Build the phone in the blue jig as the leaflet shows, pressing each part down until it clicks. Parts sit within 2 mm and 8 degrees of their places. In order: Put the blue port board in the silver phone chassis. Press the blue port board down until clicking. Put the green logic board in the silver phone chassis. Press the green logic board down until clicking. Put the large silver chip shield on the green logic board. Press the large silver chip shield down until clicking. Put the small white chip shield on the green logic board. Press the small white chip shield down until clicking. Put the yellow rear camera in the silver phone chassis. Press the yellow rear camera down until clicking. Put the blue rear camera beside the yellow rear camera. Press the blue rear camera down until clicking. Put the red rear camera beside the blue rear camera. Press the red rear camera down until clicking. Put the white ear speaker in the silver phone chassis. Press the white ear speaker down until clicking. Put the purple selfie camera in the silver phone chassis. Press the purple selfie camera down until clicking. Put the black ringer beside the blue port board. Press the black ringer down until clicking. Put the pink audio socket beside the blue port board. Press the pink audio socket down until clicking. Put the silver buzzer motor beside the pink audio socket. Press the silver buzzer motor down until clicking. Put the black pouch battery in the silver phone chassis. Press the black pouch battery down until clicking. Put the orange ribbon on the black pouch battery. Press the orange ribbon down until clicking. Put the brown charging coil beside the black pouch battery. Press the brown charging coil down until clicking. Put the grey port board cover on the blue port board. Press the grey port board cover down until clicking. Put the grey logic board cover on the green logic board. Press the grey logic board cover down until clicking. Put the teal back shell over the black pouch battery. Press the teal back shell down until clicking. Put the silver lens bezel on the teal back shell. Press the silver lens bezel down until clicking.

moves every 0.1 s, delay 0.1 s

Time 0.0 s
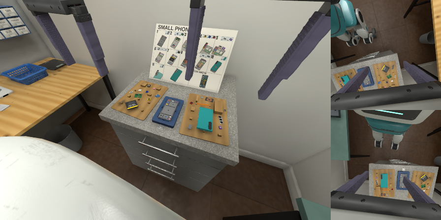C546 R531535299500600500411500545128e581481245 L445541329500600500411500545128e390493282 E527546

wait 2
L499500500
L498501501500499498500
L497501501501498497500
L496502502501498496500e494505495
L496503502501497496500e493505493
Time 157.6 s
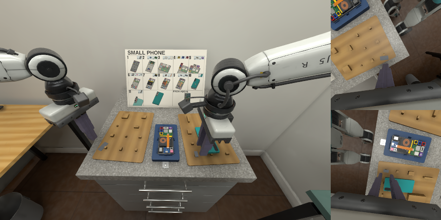C540 R534594306500600500496500600028e596495277 L435591316499600500461500408000e382512264 E500540

R493506500
R488511499499501500500
R491513499
R497512499
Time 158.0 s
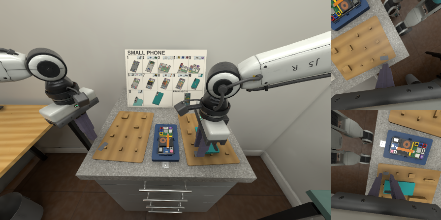C540 R531596306500600500497500600028e593496280 L435591316499600500461500408000e382512264 E500540

R500510500
R500507500
R500504500
hold
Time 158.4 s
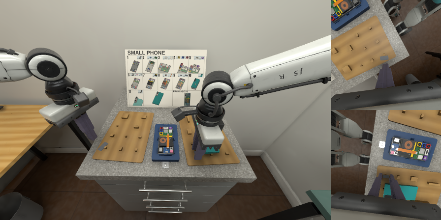C540 R530601306500600499497501600028e592498282 L435591316499600500461500408000e382512264 E500540

hold
hold
R500500500500500500492
hold
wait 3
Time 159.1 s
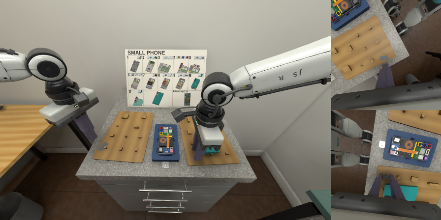C540 R530601305500600500497500600023e592498282 L435591316499600500461500408000e382512264 E500540

hold
R500499500
R500498500
R498491500500497500500
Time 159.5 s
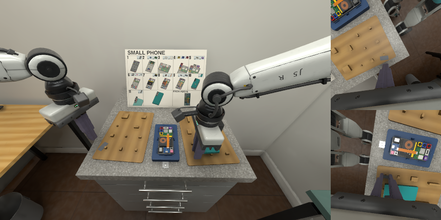C540 R530601305500600499497500600020e592498282 L435591316499600500461500408000e382512264 E500540

R496485500500494500500
R497490500
hold
R500500500500500500508
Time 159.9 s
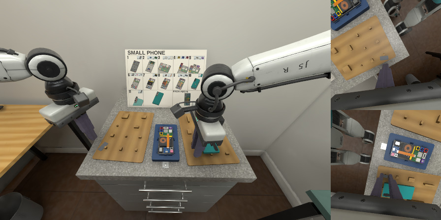C540 R529596306500600500492500600020e592497281 L435591316499600500461500408000e382512264 E500540

R505496500500501500500
R514491499500503500500
R514492498500504500500
R506496499
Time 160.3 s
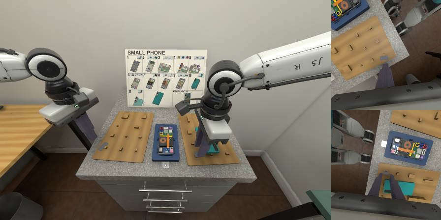C540 R533594305500600500495500600028e595496279 L435591316499600500461500408000e382512264 E500540

hold
hold
hold
hold
R495507500
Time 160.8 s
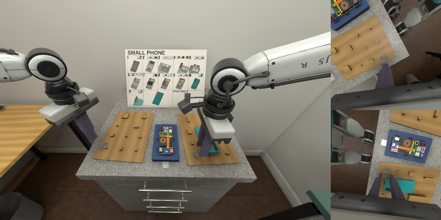C540 R533593305500600500496500600028e597496278 L435591316499600500461500408000e382512264 E500540

R490513500501501500500
R492514500
R497512500
R500509500
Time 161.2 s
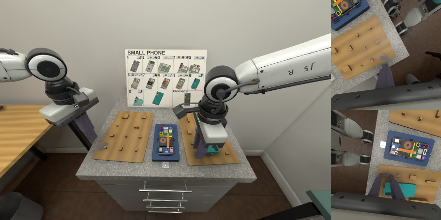C540 R531598305500600500497500600028e593497280 L435591316499600500461500408000e382512264 E500540

R500507500
hold
R500501500
hold
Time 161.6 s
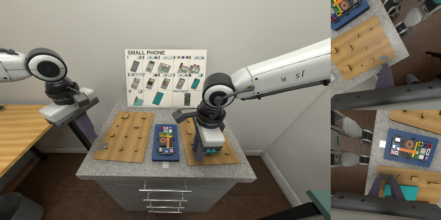C540 R531601305500600500497500600028e593498281 L435591316499600500461500408000e382512264 E500540

hold
R500500500500500500492
hold
hold
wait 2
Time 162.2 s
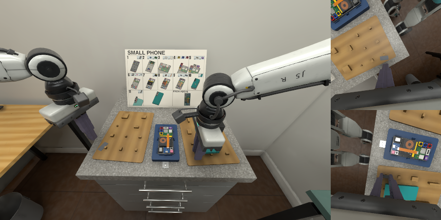C540 R531601305500600501497499600022e593498281 L435591316499600500461500408000e382512264 E500540

hold
R500499500
R500498500
R498491500500498500500
R495481501500492500500
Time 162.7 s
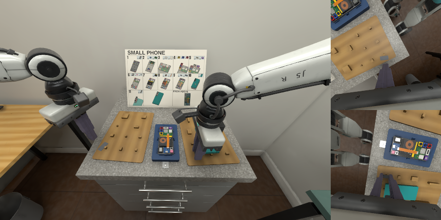C540 R531601305500600501496499600022e593498281 L435591316499600500461500408000e382512264 E500540

R488479501500481500500e494495499
R478486502500466500500e485500507
R472494502500457499500
R472499502499454499500
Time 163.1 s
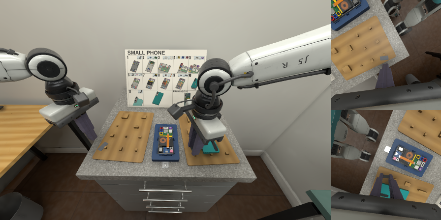C540 R525593306500600501467499594022e590497282 L435591316499600500461500408000e382512264 E500540

R473500503499454500500
R473500503500454500500e481511513
R473502502500455500500e479510511
R471505502500456500500e478513512
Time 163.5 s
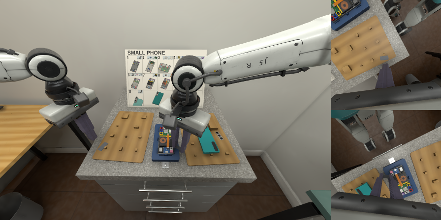C540 R512593307501600500413501550022e581502288 L435591316499600500461500408000e382512264 E500540

R477507502500466501500e482512510
R489509502500482501500
R497508501
hold
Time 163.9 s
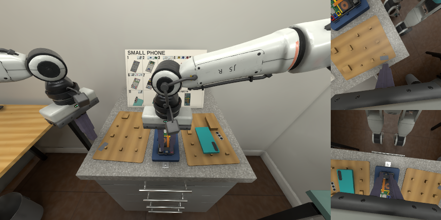C540 R503596307500600500400500503022e574507293 L435591316499600500461500408000e382512264 E500540

R500500500501500500500
hold
R501500500500500500500
R501501500
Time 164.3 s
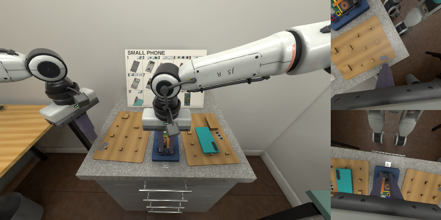C540 R503597308500600501400500502022e573508293 L435591316499600500461500408000e382512264 E500540

R501503500
R500504500
R500504500
R500503500
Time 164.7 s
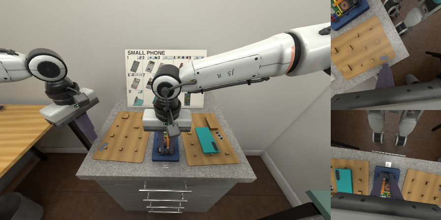C540 R503598308500600500400500502022e574508293 L435591316499600500461500408000e382512264 E500540

R500503500
hold
hold
R500500500499500500505
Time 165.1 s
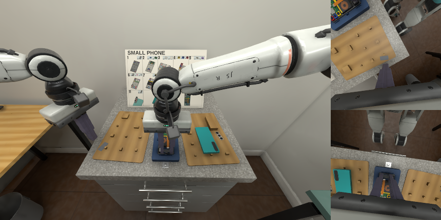C540 R503599308500600500400500502022e573509293 L435591316499600500461500408000e382512264 E500540

hold
hold
hold
hold
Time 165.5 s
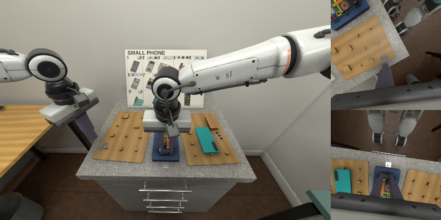C540 R503599308500600499400500502027e573509293 L435591316499600500461500408000e382512264 E500540

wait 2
R500498500
R499496500
R491497498
R485500497
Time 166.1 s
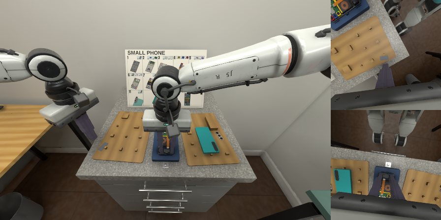C540 R503598308500600499400500502027e573509293 L435591316499600500461500408000e382512264 E500540

R488502498
R495503499
R499507499
R500510500
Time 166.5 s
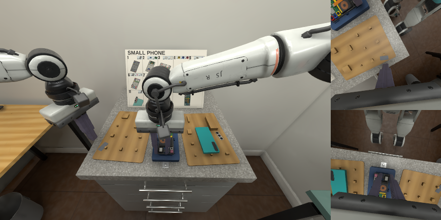C540 R499598307500600499400500502027e569509294 L435591316499600500461500408000e382512264 E500540

R500513500
R500515500
R500516500
R500515500
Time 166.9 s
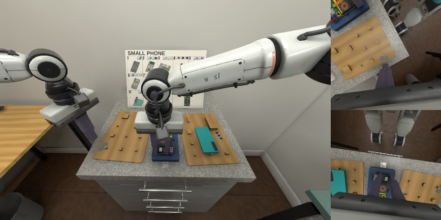C540 R498599307501600500400501502027e568510295 L435591316499600501461500408000e382512265 E500540

R500509500
R500503500
R500498500
R500496500
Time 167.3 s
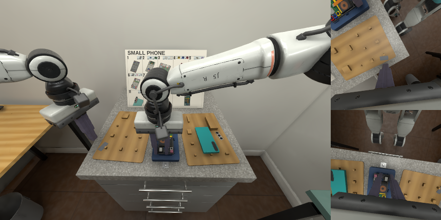C540 R498599307502600499400502502027e568510294 L435591316499600500461500408000e382512264 E500540

R500496500
R500498500
hold
hold
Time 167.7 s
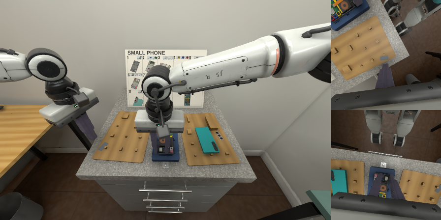C540 R498598306500600499400500502027e569509294 L435591316499600500461500408000e382512264 E500540

R514494504 L501502500500500500540
R531488508500499500500e530492492 L502503500500500500540
R544489511e540494489 L502504500500500500540
R551493514500499500500e545499487 L502505500500500500535
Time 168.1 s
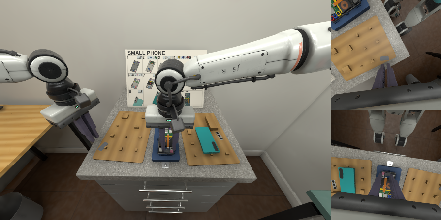C540 R507594309500600500400500501027e576508292 L435592316499600500461500408019e383512264 E500540

R554496515500498500500e546503485 L502505500
R555498515e544504482 L502505500
R555499514500499499500 L502504500500501499500
R554498514500498499500 L502503500
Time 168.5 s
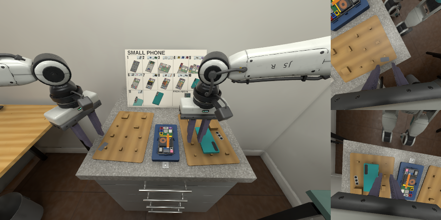C540 R532593316499600500400499499027e596508286 L436594316499600500461500408043e383513265 E500540

R554498515 L502503500
R555499514500499499500 L502503500
R552499514501498499500e526507479 L501503500
R547498513e521505481 L501503500
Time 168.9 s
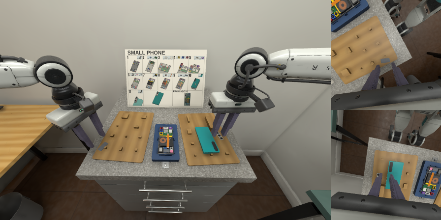C540 R556592322499600500400499496027e612513276 L437595316500600500460500408043e383513265 E500540

R536497509e514504487
R524498506e508503492 L501502500
R511499504500500500500
hold
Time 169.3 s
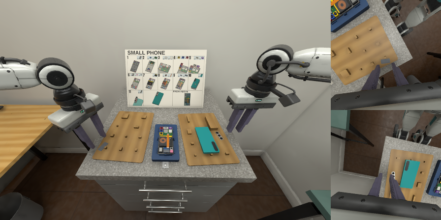C540 R570591326499600500400499495027e620515270 L437596316500600500460500408043e383513266 E500540

R500500500
hold
L501501500
L506506498499500499500
L510511496499501499500
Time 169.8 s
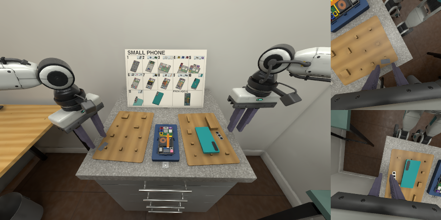C540 R570591326499600500400499495027e620515269 L438597316500600500460500408043e383514266 E500540

L507513497
L502512498
L500510499
L500507500
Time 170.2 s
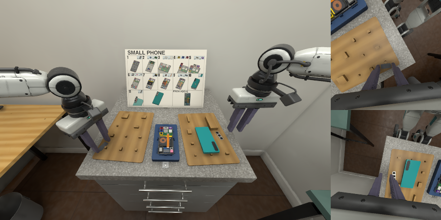C540 R570591326499600500400499495027e620515269 L440602314500600499459500409043e384515268 E500540

L500504500
hold
hold
L500501500500500500493
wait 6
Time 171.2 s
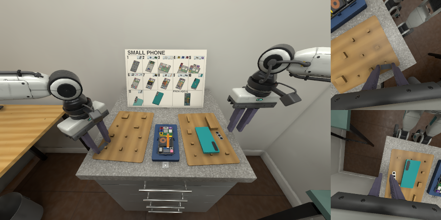C540 R570591326499600500400499495027e620515269 L440603315500600500460500409043e384516269 E500540

hold
hold
L500501500500500500497
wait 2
L500500500
L500499500
L501490501500501500500
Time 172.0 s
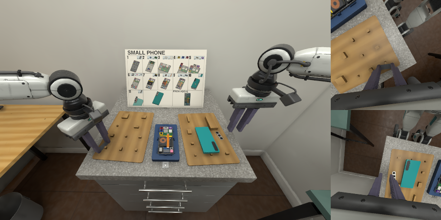C540 R570591326499600500400499495027e620515269 L440603315500600500459500409037e384516269 E500540

L503476501500503500500
L500504500500500500500
L500500500
hold
hold
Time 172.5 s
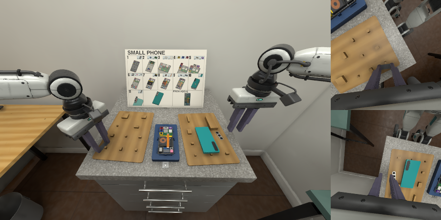C540 R570591326499600500400499495027e620515269 L440603315500600500459500409034e384516269 E500540

hold
L496492502500500500509
L492484503
L492484502500499500500
L495488502
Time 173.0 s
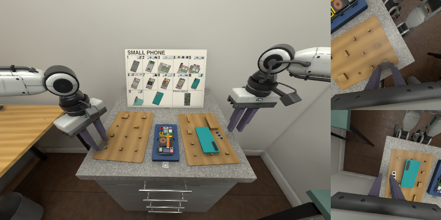C540 R570591326499600500400499495027e620515269 L438599315500600500459500409042e383515267 E500540

L497493501
hold
hold
hold
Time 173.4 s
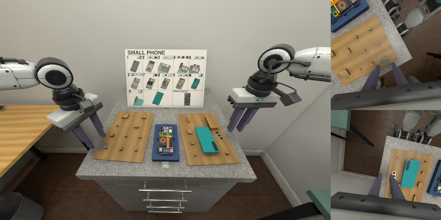C540 R570591326499600500400499495027e620515269 L437596316500600500460500408043e383515266 E500540

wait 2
L506507498
L512513497501500501500
L509514498
L503512499
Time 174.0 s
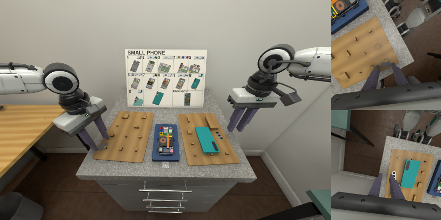C540 R570591326499600500400499495027e620515269 L440600315499600500460500408043e384515267 E500540

L500510500
L500507500
L500504500
hold
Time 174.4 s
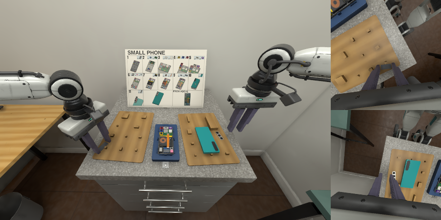C540 R570591326499600500400499495027e620515269 L440603315499600501460500408043e384516269 E500540

hold
L500502500500500499492
hold
hold
hold
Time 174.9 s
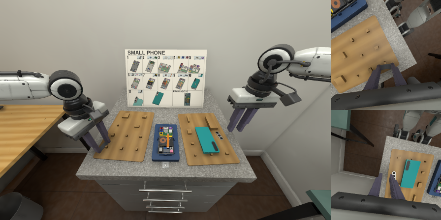C540 R570591326499600500400499495027e620515269 L440603315500600500460500408037e384517269 E500540

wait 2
L499501500
L499499500
L501490500500502500500
L504476501500504500500e503488498
L517473505500510500500e513484507
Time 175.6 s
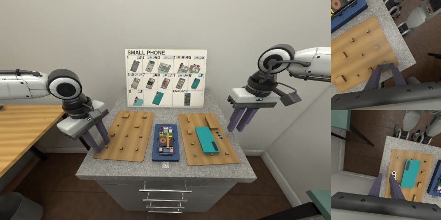C540 R570591326499600500400499495027e620515269 L441601315500600500459500409035e384516268 E500540

L526484507500513500500
L517495504500508501500
hold
hold
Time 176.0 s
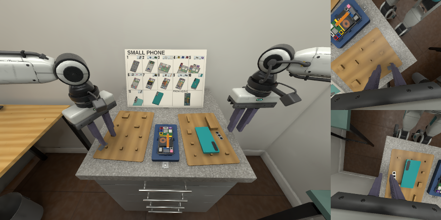C540 R570591326499600500400499495027e620515269 L448594317499600500447500415035e389511272 E500540

hold
hold
R483501499500507503474 L487503499500495500506
R464502498500515506500 L475505499500491500500
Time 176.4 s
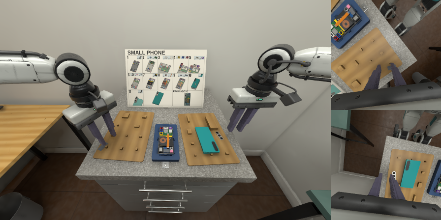C540 R570591326499600500400499495027e620515269 L448594317499600500447500415035e389511272 E500540

R450502497500522508500 L474505499500491499500
R444502496500529511500e488496511 L481504499499492499500
R442502496498533514500e488496510 L490502499
R442502496496535516500e488497510 L497500500
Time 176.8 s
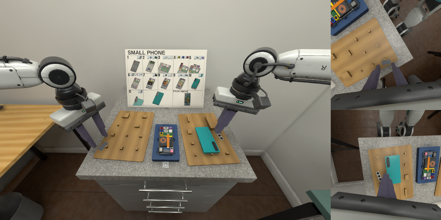C540 R550592324488599503405487528000e615514274 L438596316501600500458500409041e383514266 E500540

R441502496493537517500
R441501497491537517500
R441501497490536518500
R441501496488535518500e483498512
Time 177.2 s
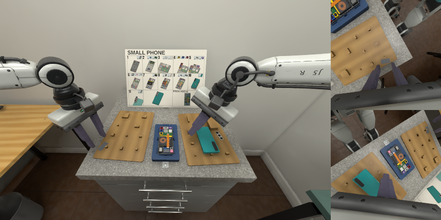C540 R524593323467594506439474575000e609514280 L437596316500600500459500409041e383515266 E500540

R441501496486534518500
R442502497486531517500
R445505497486527516500
R450508497487523515500
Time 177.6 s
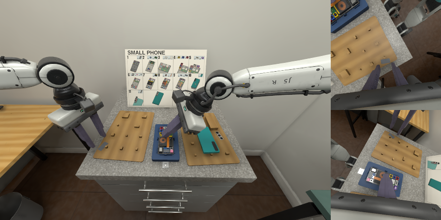C540 R498593321448585510490483598000e599513286 L437596316500600500459500409041e383515266 E500540

R462509499490516511500
R475509500494510507500e479498508
R488510500e487497504 L500500500
R497511500500501501500e492502503
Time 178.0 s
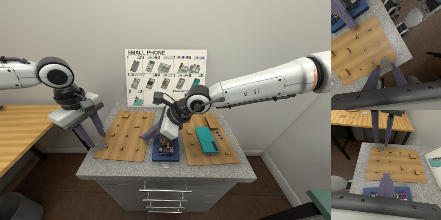C540 R481598320437577512518500598000e588513291 L437596316500600500459500409041e383515266 E500540

R500511501
R501509501
R500508500
R501510500
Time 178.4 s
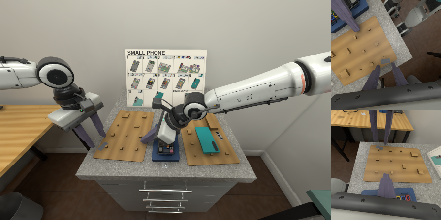C540 R480601320437576512519500598000e586514292 L437596316500600500459500409041e383515266 E500540

hold
hold
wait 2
L499501502
hold
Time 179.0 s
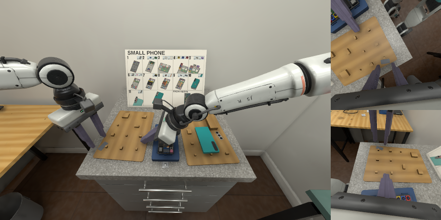C540 R479601320436575513519499598000e586514293 L437596316500600500459500409041e383515267 E500540

hold
hold
L506507498500499500500
L510513496500498500500
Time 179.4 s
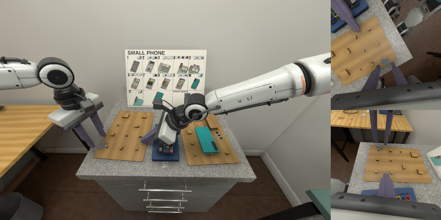C540 R479601320436575513519499598000e586514293 L437596316500600500459500409041e383515267 E500540

L507513498
L502511500
L500509500500500500500
L500507501
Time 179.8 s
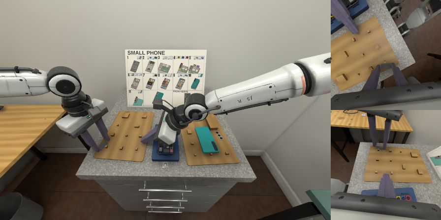C540 R479601320436575513519499598000e586514293 L440602315500600500461500408041e384516269 E500540

L500505501
L499504501
hold
hold
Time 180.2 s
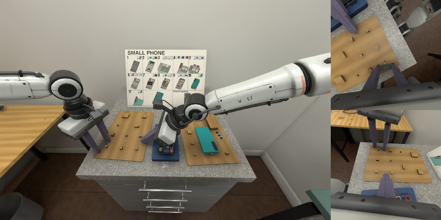C540 R479601320436575513519499598000e586514293 L440603315500600500461500408041e384517269 E500540

L499501501500505500500
L499501500500511500500e500498499
L499501500500513500500
L499501501500511500500
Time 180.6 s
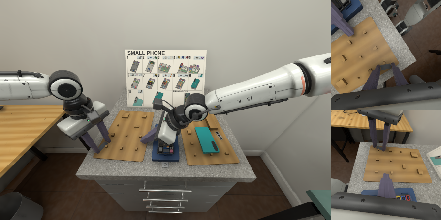C540 R479601320436575513519499598000e586514293 L440603315500600500451500413041e384517269 E500540

L500501503500507500500
L501501504
L503501505
L503501506
